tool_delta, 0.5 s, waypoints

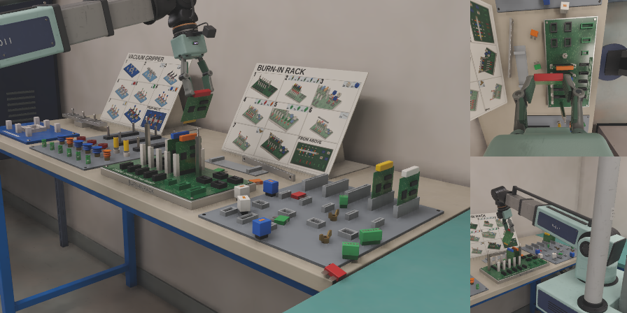R -90 167 1333, 23 95 -20, -73 3 -69, 51. Base. Camera 390, 0 25 97, 100 0 0

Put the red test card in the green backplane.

R397543485499552497490 B500500500
